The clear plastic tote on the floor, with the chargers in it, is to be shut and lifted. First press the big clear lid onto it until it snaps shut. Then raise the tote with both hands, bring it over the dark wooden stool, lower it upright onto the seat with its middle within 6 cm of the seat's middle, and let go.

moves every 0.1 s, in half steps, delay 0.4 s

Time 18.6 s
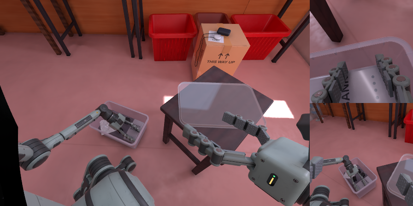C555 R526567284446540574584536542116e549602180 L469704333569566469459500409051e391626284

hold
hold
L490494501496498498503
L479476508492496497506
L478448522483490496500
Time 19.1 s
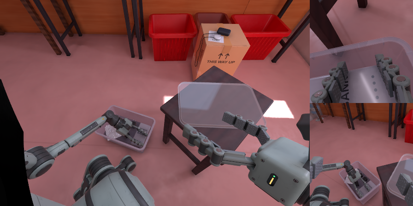C555 R526567284446540574584535542116e549603180 L479704327572563472464500407051e395629279

L483434526475484495508e486494505
L493432525471482491500e494496505
L501436524469482491500e501498508
L507440525469482491500e505500510
L513442527469482491500e509502509
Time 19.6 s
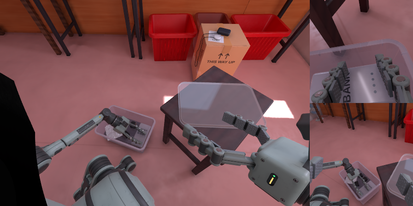C555 R526567284446540574584536542116e549603180 L476699329575560471468494406052e392628279

L515444529469482491500
L517446528469482491500
L517448530469482491500
L519448530471482491500
L521446530471480491500
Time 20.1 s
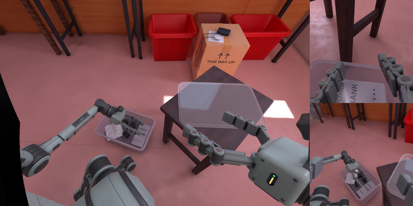C555 R526567284446540574584536542116e549602180 L477681336584545470483469406058e392627281

L521448528469480491500
L521450528469482489500e524504497
L523450530471482489500e526506497
L527452529471482491500e524504497
L529452529469480491500e522504496
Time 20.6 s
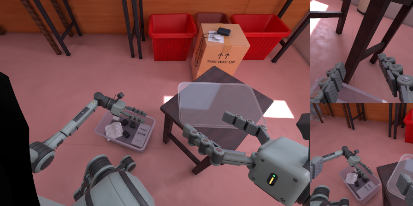C555 R526567284446540574584536542116e549603180 L482666344592530474496444417058e395628283

L533454529469480491500e525504493
L535456528471482493503e527504493
L537458526471482491503
L541460526471480491503e518502496
L547464525469480491503e510502501
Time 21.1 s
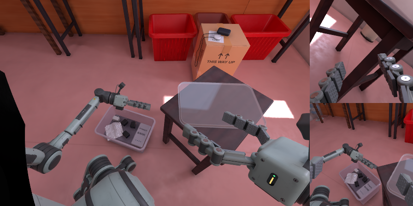C555 R526567284446540574584536542116e549602180 L489653352597516485503422437058e401629282

L551466525469482491500e507500505
L557468524471482491500e509500507
L559470524471480491500e511498507
L561472524471480493500e513500509
L559472522471482493500e521500506
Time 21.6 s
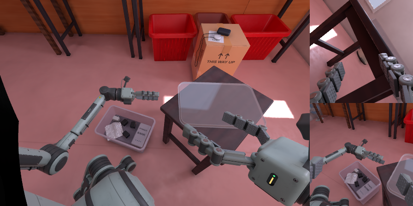C555 R526567284446540574584536542116e549602180 L500641360600506499505407463061e407630282

L548478517477484492500e515500508
L535484512483488496500e501496512
L517494506492494499500e495498511
Le498500502
L498502500500500500500
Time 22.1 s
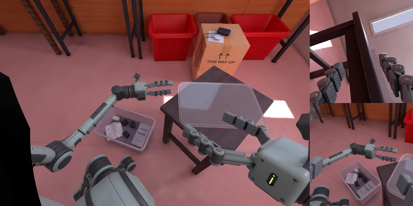C555 R526567284446540574584536542116e549603180 L516633366599501515502400492061e411629284

hold
L502500500500500500495
L508500499
L514498499500500500487
L522496500
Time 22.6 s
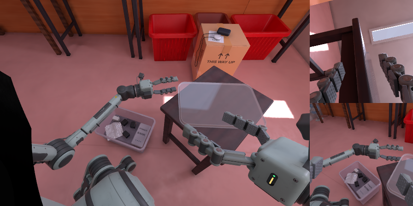C555 R526567284446540574584536542116e549603180 L521631368598500520500400500061e411629286

L528494501500500500483
L530494499
L530494499500500500492
L530494499
L530494499500502502494
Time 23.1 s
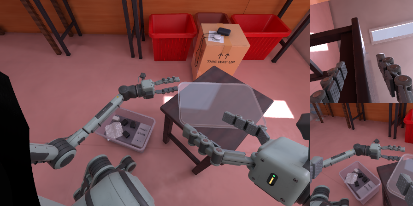C555 R526567284446540574584536542116e549603180 L524630368598500521500400500049e413629287

L524496499
L516496500500500500500
hold
hold
hold
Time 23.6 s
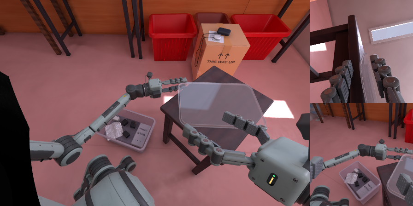C555 R526567284446540574584536542116e549603180 L532629367598500520500400500030e418628289

L506498495500502498470
hold
hold
hold
hold
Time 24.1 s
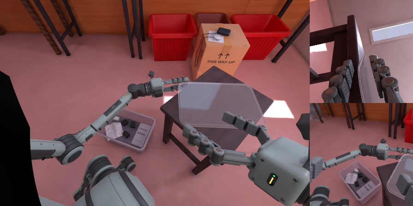C555 R526567284446540574584536542116e549603180 L533628368598500520500400500030e419628290

hold
hold
hold
hold
hold
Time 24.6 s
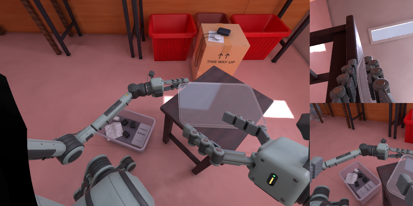C555 R526567284446540574584536542116e549603180 L534628368598500520500400499013e419628290

L503490494
L501474494
L497452494
L491440495e483496512
L478436502498504498500e478494516
L464436506498508498500
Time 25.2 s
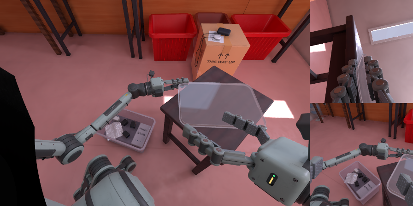C555 R526567284446540574584536542116e549603180 L534627368598500520500400500012e419628290

L443438514500512498500
L426442520500516496500
L414448521500518496500
L408456520502518498500
L403472518502518498500e452482523
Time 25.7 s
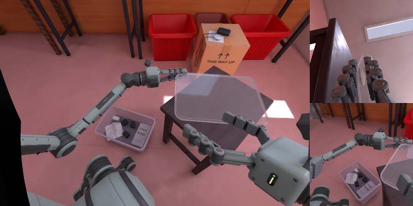C555 R526567284446540574584536542116e549602180 L527611368599500516500400500012e413626295

L399484519500516498500e457484515
L397494517498516498500e455484511
L397504513500514500500e453482509
L397512513500512500500e456484505
L397516511500512500500
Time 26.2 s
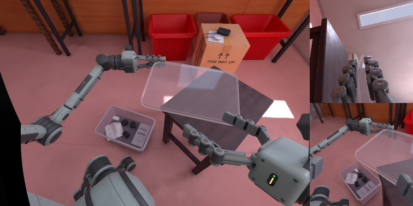C555 R526567284446540574584536542116e549602180 L503600374600499498499400500012e398621304

L397520511500512500500
L397522511500512500500
L399522511498512500500
L399522511498512500500
L397524511500512502500
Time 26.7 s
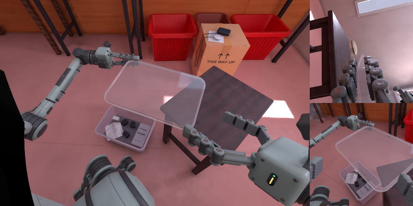C555 R526567284446540574584536542116e549602180 L474602377599500485500400499012e386616307

L399526511500512502500
L403532510500508504500e480472522
L413544511501506508500e484474520
L435562513502500516500e484478516
L461578514501494524500e485486506
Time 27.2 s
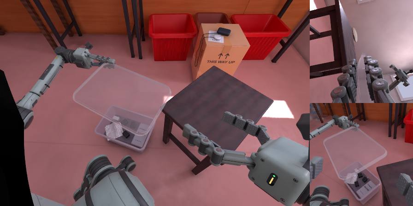C555 R526567284446540574584536542116e549602180 L446608380596501474501400499012e376609311

L489586513501488528500e489498491
L513586513503484528500e494510481
L525584511503482528500e495516474
L527580509503482528500e497516476
L525564507502486522500
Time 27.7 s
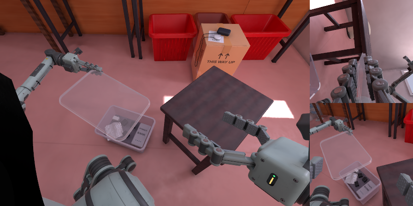C555 R526567284446540574584536542116e549603180 L429623384595515473515401498012e371602316

L517544506502490516500
L508524503499494508500
hold
L500500500
hold
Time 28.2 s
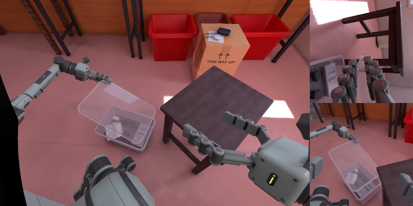C555 R526567284446540574584536542116e549602180 L435644387591539488539408498012e370606311

L502500498
L509504493499500508500
L519512486500500516500
L530518477499498524500
L535526472499498528500
L528530477499500524500
L515538486497500514500
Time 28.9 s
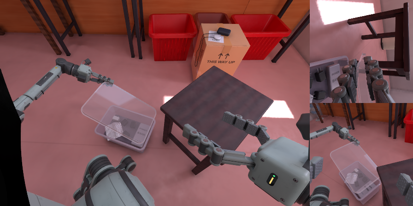C555 R526567284446540574584536542116e549602180 L437646386590543490543410499012e369606309

L495546494499500506500
L478556500
L466566502e514512499
L462574504501502510500e514508503
L464580504e515506506
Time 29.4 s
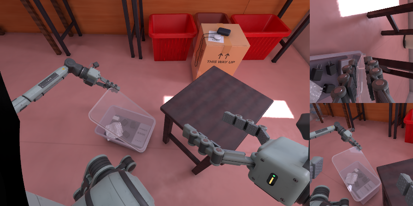C555 R526567284446540574584536542116e549602180 L444654381579561491561421499012e366605307

L468580503e517504510
L474582503504500516500e521506512
L478580502e526504515
L484572504e528504517
L490562503
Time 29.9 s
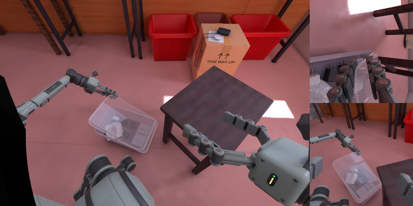C555 R526567284446540574584535542116e549603180 L437670381581558490558419500020e372609307

L494550505501500514500
L496536502504500516516
L496522502
hold
hold
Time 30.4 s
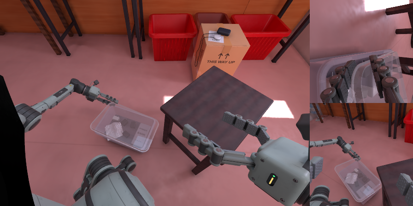C555 R526567284446540574584535542116e549603180 L432689381580559490559419500031e382611313

hold
hold
hold
hold
L500500502500500500497
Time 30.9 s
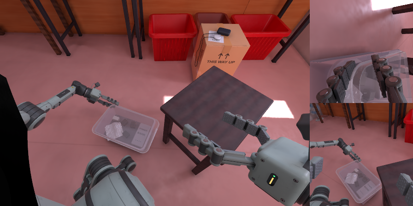C555 R526567284446540574584536542116e549603180 L432693381578562491562422500041e384611314

L496498502500500502510
L488494503500500504508
L476492505501500508511
L466492506501500510500
L468482503505502508500
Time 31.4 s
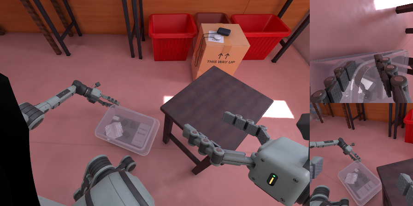C555 R526567284446540574584536542116e549603180 L432694382576564491564423499047e383611314

L478464502511506505500
L488442501518510502500
L495430494524514501500e443488458
L504438481528516501500
L515456470530518501500
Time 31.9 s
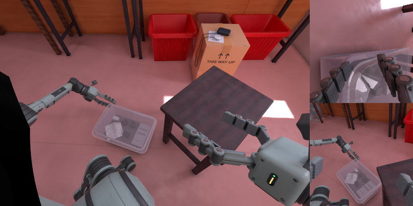C555 R526567284446540574584536542116e549603180 L425691382572569492569428497058e377609312

L524474461530518501503
L531486454530518499500
L535494450528518499504
L537498448528516501500
L537498450530516501504
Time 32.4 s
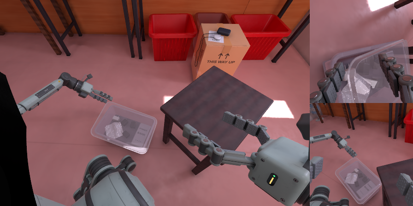C555 R526567284446540574584536542116e549603180 L425676379569572500569434471061e362606301

L537498448530518501500e496512444
L537498448528518501500
L537498450528518501500
L537500448530518501503
L537504448530516501500
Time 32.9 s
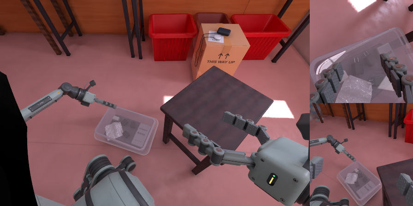C555 R526567284446540574584536542116e549603180 L434673366569572510563447443066e357608286

L537510448528516501500
L535518448528518501500
L535530448530518501500
L537546446530518501500
L533556448528516501500
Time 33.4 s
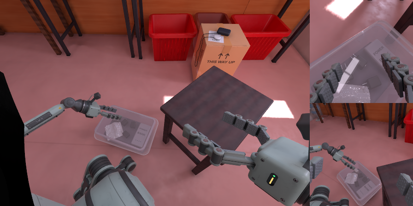C555 R526567284446540574584536542116e549602180 L444673351570569519552468421069e356609272

L527556455524512501500e523516471
L519550468516510500500e520514482
L508538485e516510496
L502526496e508506503
L500518500500500502500e504504504
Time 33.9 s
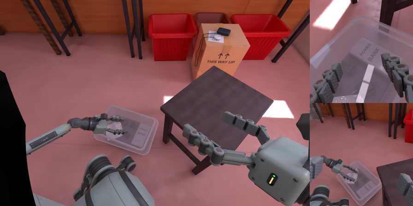C555 R526567284446540574584536542116e549602180 L454683337573563526539493408069e359612261

L500512500
L500512496
hold
hold
L496512502496504500500
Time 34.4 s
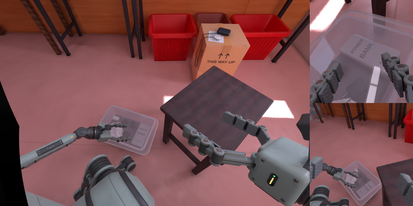C555 R526567284446540574584535542116e549602180 L457692333574561528535501406069e363615259

L493512511496506500500
L489512513498508500500
L487512509498508502500
L489516507502504504500
L490520505505500506500
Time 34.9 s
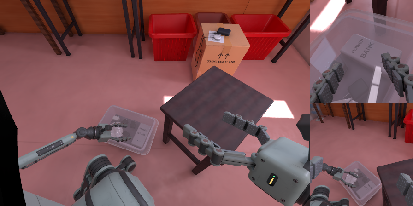C555 R526567284446540574584535542116e549602180 L456692334574561528534502406069e363615259

L489522509505500506500
L486522518
L480522524
L480522522
L482522520
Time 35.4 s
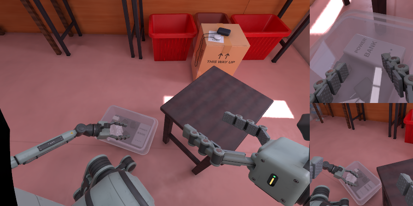C555 R526567284446540574584535542116e549602180 L455693336576560526529504404070e362615262

L480522524
L486520516501498506500
L485520514497498506507
L485526510497498506500
L485530506
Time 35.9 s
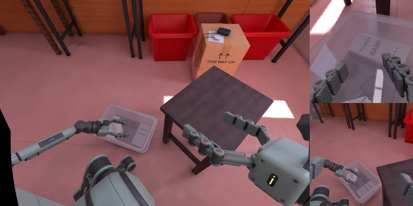C555 R526567284446540574584535542116e549603180 L453693341576559525529503404070e363615265

L484534500
L485536496499496508500
hold
L485536496
hold
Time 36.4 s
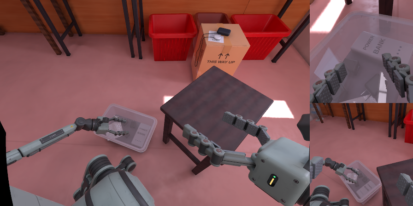C555 R526567284446540574584535542116e549602180 L453693343578559522528499404072e363616268

hold
L494524497
L500514500
L497512508499496506500
L492512517
L489514525
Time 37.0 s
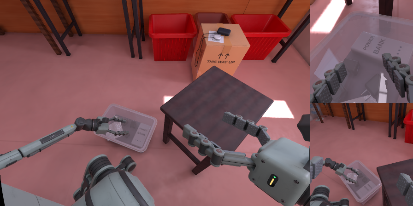C555 R526567284446540574584535542116e549603180 L453694343578559522528499404072e364616268

L485514526
L486514518
L489516509
L490520505
L488526503
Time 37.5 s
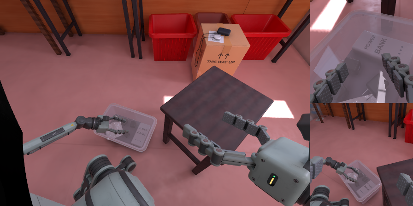C555 R526567284446540574584535542116e549603180 L453693345577560522529498404070e363615270

L488528501
L488532497
hold
hold
L494522499
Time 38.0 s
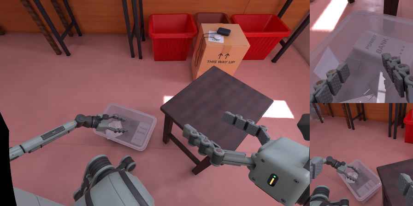C555 R526567284446540574584535542116e549602180 L452694346578559522529497404071e364616271

L498514500
L494512501
L490512503503496506500
L486514503
L482514504
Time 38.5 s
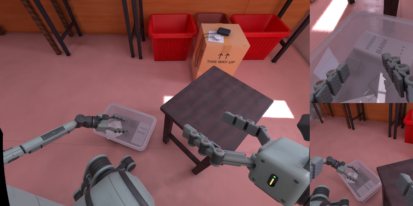C555 R526567284446540574584535542116e549603180 L452694346577559522529498404070e364616271

L484514504502498504500
hold
hold
hold
hold
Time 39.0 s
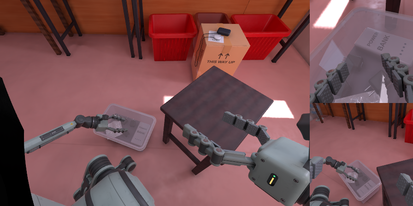C555 R526567284446540574584536542116e549603180 L450694347576561524531499405069e363615271

hold
L500500500500500500500
hold
R500500500
hold
